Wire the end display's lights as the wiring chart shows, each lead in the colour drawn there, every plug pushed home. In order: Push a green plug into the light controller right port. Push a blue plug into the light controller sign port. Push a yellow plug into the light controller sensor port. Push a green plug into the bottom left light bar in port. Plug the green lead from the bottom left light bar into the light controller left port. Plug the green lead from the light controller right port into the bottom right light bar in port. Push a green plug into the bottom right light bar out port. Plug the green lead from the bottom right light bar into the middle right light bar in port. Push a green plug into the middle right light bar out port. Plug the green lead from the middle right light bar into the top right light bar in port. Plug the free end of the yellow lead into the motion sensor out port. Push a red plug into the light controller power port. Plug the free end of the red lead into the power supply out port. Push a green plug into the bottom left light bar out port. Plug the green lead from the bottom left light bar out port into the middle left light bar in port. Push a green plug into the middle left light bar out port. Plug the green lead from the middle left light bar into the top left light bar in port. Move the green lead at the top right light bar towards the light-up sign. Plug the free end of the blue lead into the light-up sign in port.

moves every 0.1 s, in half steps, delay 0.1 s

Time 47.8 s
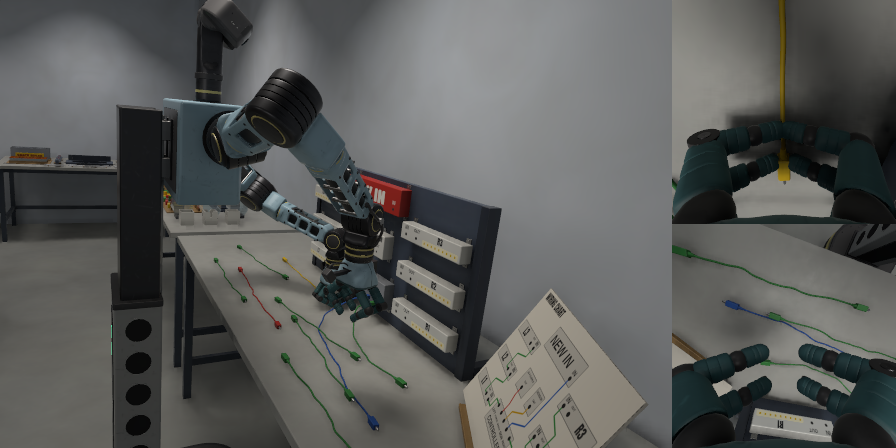C513 R518602483501600502432499573024t519480609i519520609m481520609r481480609e479498437 L510646604501600498591500542000t519504608i519494607m481489608r481511608e441566630

L459448481500476500500
L436452468500458500500
L418468458500442500500
L409486451498434500500
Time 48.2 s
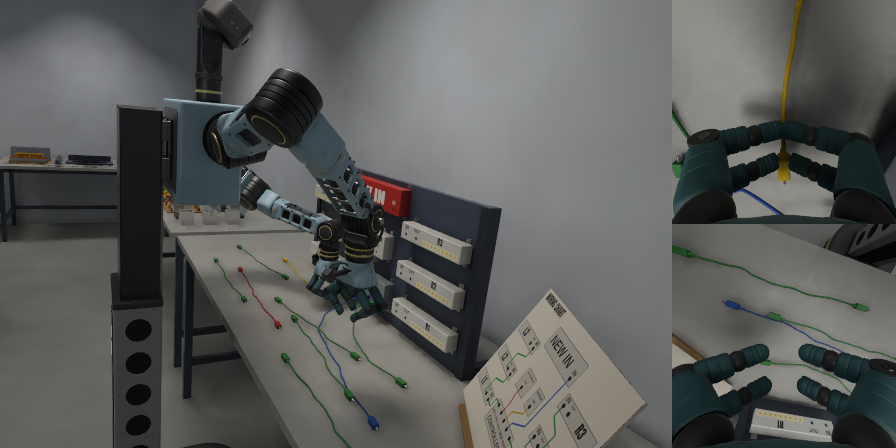C513 R518602483501600502432499573024t519480609i519520609m481520609r481480609e479498437 L502639600502600498581499559000t519504608i519494607m481489608r481511608e434568636

L409500449498428500500
L433498460498426500500
L473482477498424500500
L514466496498426500500
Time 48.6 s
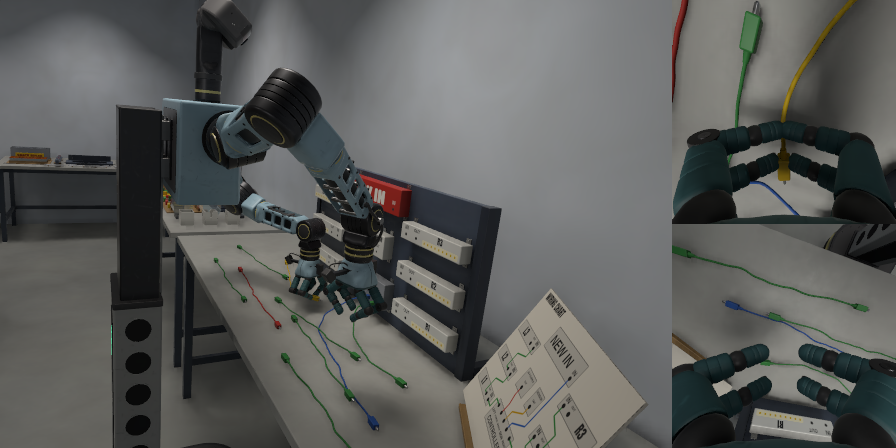C513 R518602483501600502432499573024t519480609i519520609m481520609r481480609e479498437 L490638593504600499549500587000t519504608i519494607m481489608r481511608e425573636

L539458507500426500500
L552458512500426500500
L560456513500426498500
L566454512500426498500
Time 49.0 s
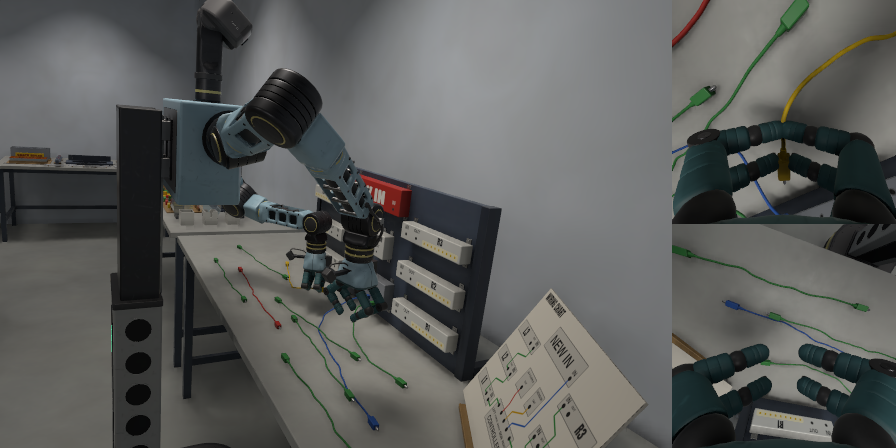C513 R518602483501600502432499573024t519480609i519520609m481520609r481480609e479498437 L498631594504600500508500600000t519504608i519494607m481489608r481511608e429573631

L573452507500426498500
L573472501500432498500
L571508491502438498500
L557540489502454498500
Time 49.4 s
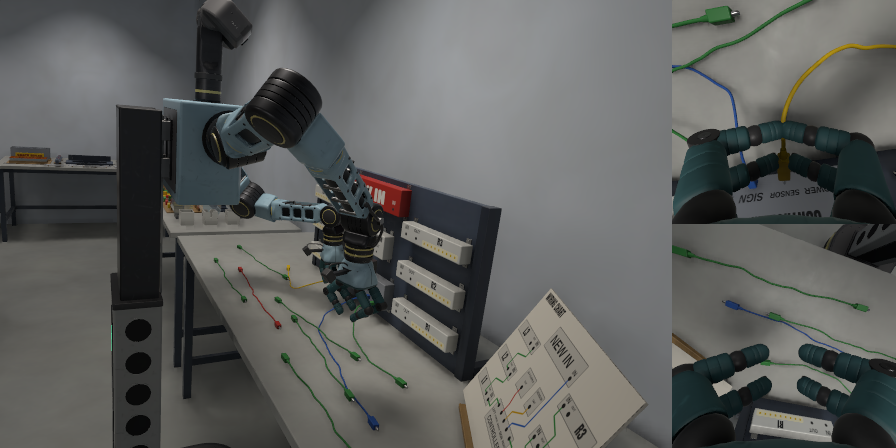C513 R518602483501600502432499573024t519480609i519520609m481520609r481480609e479498437 L511626595504600501467500595000t519504608i519494607m481489608r481511608e438571624

L535554492502472498500
L516546498
hold
hold
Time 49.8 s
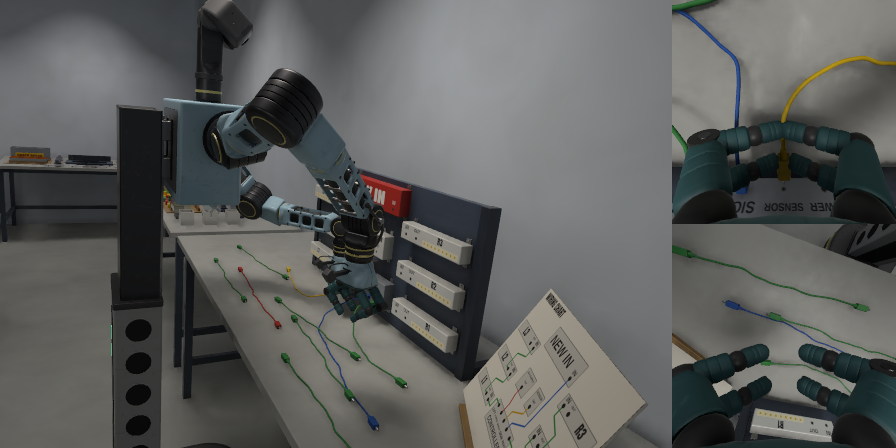C513 R518602483501600502432499573024t519480609i519520609m481520609r481480609e479498437 L516634593504600503456499590000t519504608i519494607m481489608r481511608e442570618

L498502502
hold
hold
hold
L505498505498504500500
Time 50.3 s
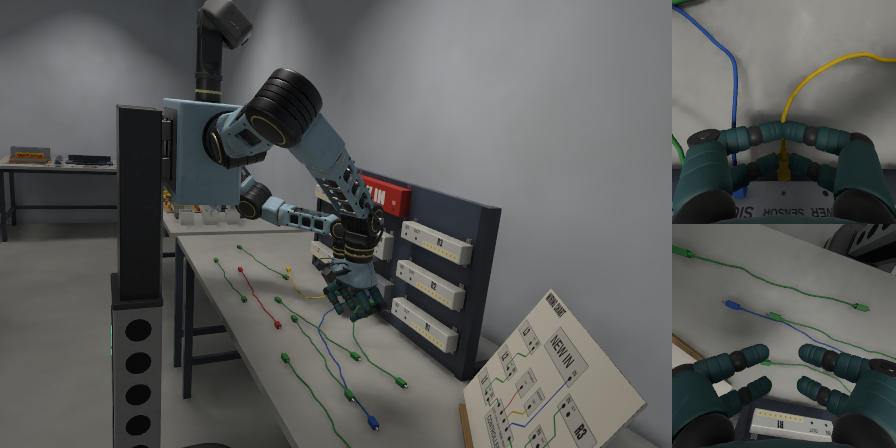C513 R518602483501600502432499573024t519480609i519520609m481520609r481480609e479498437 L516634594505600503456500590000t519504608i519494607m481489608r481511608e441570618

L511496509498508500500
L515496510
L515498508498504500500
L513498508
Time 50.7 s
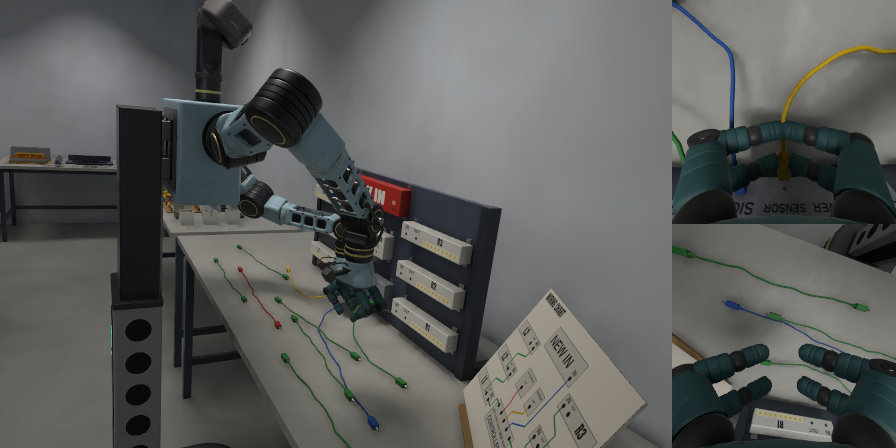C513 R518602483501600502432499573024t519480609i519520609m481520609r481480609e479498437 L518634595504600502459500591000t519504608i519494607m481489608r481511608e444569618

L513498506
L511498507500500500500
L511500507
L511500509m500521479
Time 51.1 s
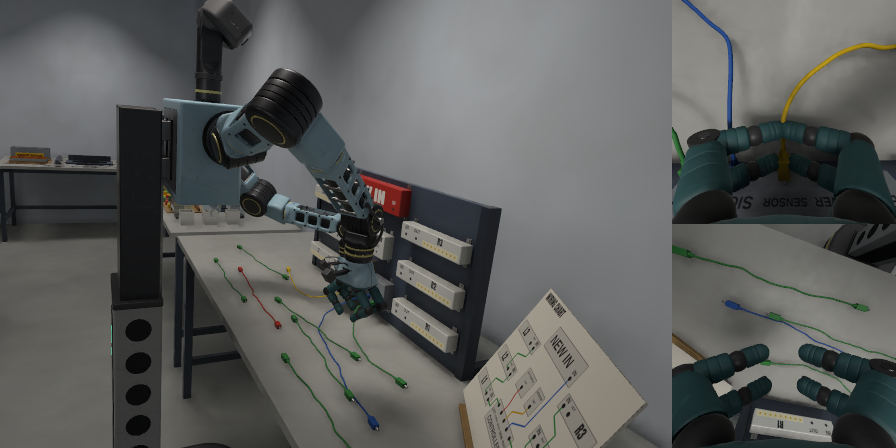C513 R518602483501600502432499573024t519480609i519520609m481520609r481480609e479498437 L520634596504600501459500591000t519504608i519494607m481489608r481511608e446567617

L513500508
L513500508
L515500508
L515500510
